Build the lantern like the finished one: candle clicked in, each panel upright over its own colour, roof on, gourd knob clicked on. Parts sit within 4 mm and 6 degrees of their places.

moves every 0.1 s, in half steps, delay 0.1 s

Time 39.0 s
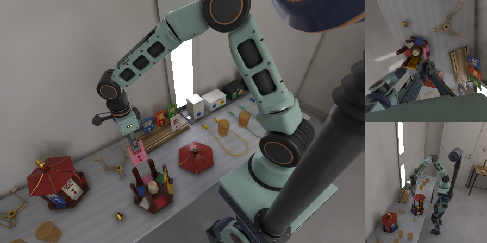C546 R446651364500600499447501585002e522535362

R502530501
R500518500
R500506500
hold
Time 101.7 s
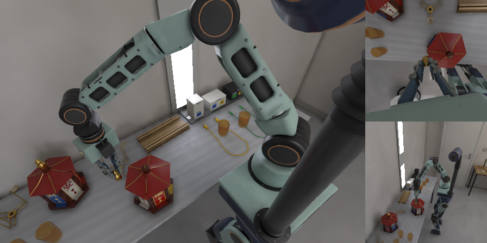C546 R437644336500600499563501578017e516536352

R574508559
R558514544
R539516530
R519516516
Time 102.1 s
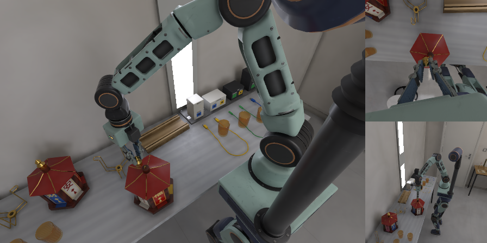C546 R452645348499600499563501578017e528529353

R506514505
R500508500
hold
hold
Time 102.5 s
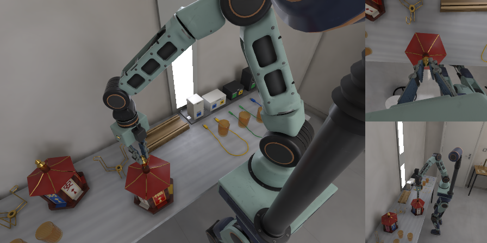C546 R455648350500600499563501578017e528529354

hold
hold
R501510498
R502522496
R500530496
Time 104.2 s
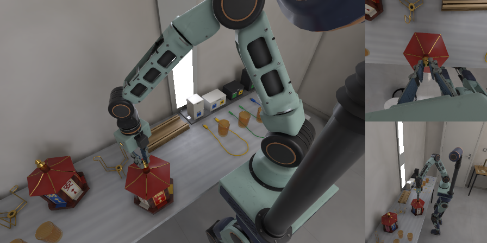C546 R455655349499600500563501578017e525532356

R501512498
R501502498
R501494498
R501492498
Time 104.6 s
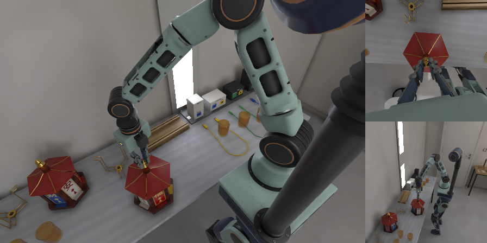C546 R455655349500600499563501578017e525532356

hold
hold
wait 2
R500504500
R500508500500500500528
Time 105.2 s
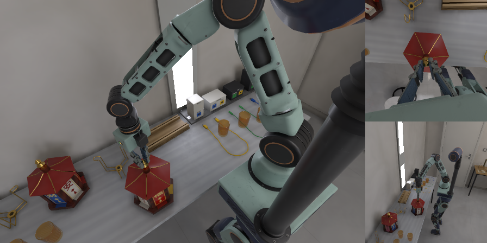C546 R455654349500600499563501578017e526531356

hold
hold
hold
hold
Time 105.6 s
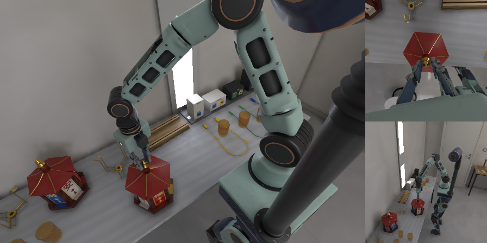C546 R455655349500600499563501578035e525532356

hold
hold
hold
R500486500
R500468500
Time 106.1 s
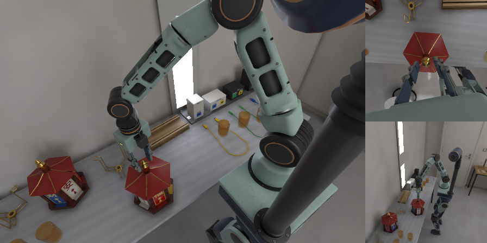C546 R455655349500600499563501578046e525532356

R500442500
R500424500
R500424500
R501436498
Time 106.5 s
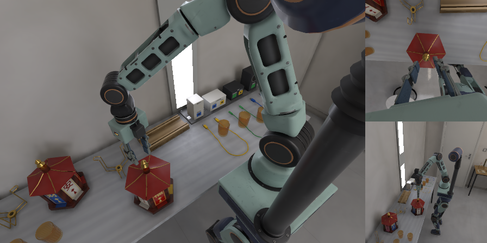C546 R455641349500600499563501578046e531528353

R500458500
R502474501
R500488500
R500496500
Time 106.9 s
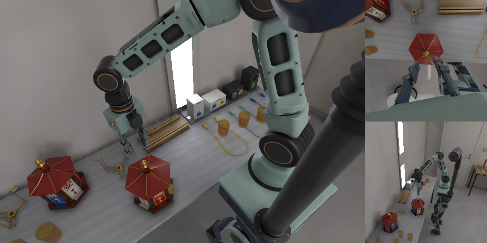C546 R455633349500600499563501578046e535526350

hold
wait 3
R499502502
hold
hold
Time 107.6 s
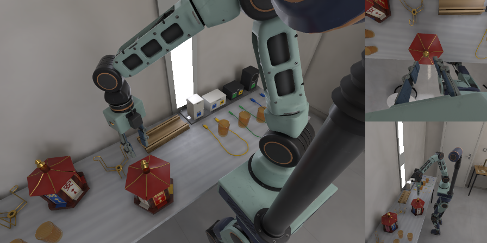C546 R455633349500600499563501578046e535526350

hold
hold
hold
hold
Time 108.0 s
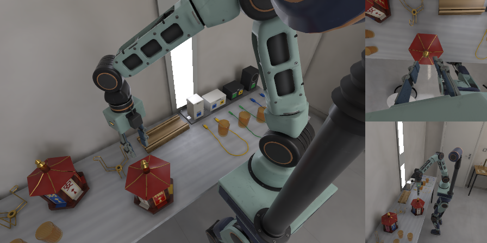C546 R455633350500600499563501578046e535526350

hold
hold
hold
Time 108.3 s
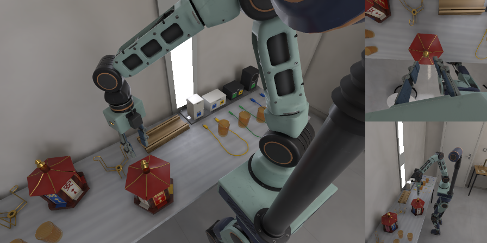C546 R455633350500600499563501578046e535526350

hold
hold
hold
hold
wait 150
done
